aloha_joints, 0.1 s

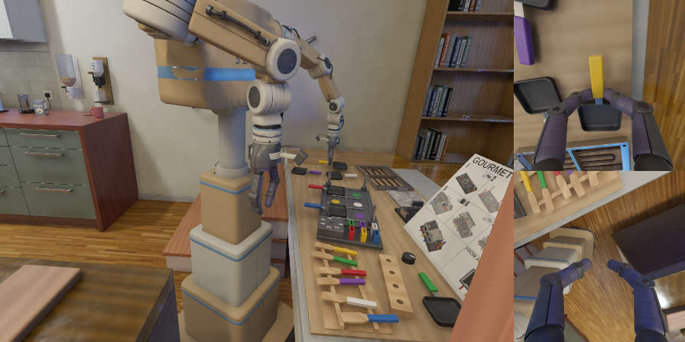R joints 87 44 -110 112 -70 -10 -118, 330 -294 228, 0 0 -100, 7 -100 0, 23, tips 0 -20 146, 0 20 146. L joints 40 72 -107 62 -24 11 25, 174 625 51, 0 0 -100, -41 91 0, 12, tips 0 13 145, 0 -15 146. Torso joints 750. Base. Camera 611 -760 515, -51 78 -35, 83 55 3
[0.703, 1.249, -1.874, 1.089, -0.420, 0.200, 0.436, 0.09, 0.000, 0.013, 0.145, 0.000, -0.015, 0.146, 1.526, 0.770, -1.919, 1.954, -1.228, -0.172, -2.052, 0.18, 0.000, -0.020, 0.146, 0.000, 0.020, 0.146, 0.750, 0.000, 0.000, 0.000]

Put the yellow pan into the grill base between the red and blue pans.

[0.827, 1.429, -1.831, 1.361, -0.561, 0.083, 0.402, 0.00, 0.000, -0.005, 0.137, 0.000, 0.012, 0.133, 1.526, 0.771, -1.919, 1.954, -1.227, -0.172, -2.053, 0.18, 0.000, -0.019, 0.145, 0.000, 0.020, 0.146, 0.750, 0.000, 0.000, 0.000]
